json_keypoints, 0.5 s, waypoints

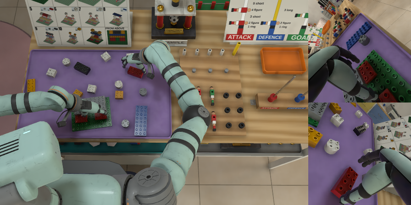R 574 -152 855, 0 1 -100, 35 94 1, 76, tips 13 -5 104, 20 84 105, 5 84 105. L 373 -2 848, 2 1 -100, -13 99 0, 49, tips 13 3 105, 13 -81 105, 5 -36 62. Base. Camera 19 -237 1949, 35 0 -94, 1 -100 0
{"right": {"points": [574.0, -152.2, 975.5, 557.7, -196.6, 855.2, 590.9, -106.5, 855.8], "thumb": [12.9, -4.6, 104.3], "index": [19.9, 84.1, 105.4], "middle": [5.2, 84.0, 105.2]}, "left": {"points": [370.0, -2.3, 968.2, 368.2, 32.5, 848.3, 376.9, -35.9, 848.1], "thumb": [12.7, 2.8, 104.6], "index": [13.2, -81.1, 104.9], "middle": [5.1, -36.5, 62.4]}, "base": [0.0, 0.0, 0.000]}

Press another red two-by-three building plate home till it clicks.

{"right": {"points": [573.9, -152.2, 975.5, 557.7, -196.5, 855.2, 590.9, -106.6, 855.8], "thumb": [12.9, -4.8, 104.3], "index": [19.9, 84.0, 105.5], "middle": [5.4, 84.2, 105.0]}, "left": {"points": [372.2, -0.4, 970.0, 363.9, 50.8, 856.4, 374.6, -16.8, 846.2], "thumb": [13.7, 2.5, 104.4], "index": [13.1, -81.1, 105.0], "middle": [5.1, -36.6, 61.9]}, "base": [0.1, -0.1, 0.000]}
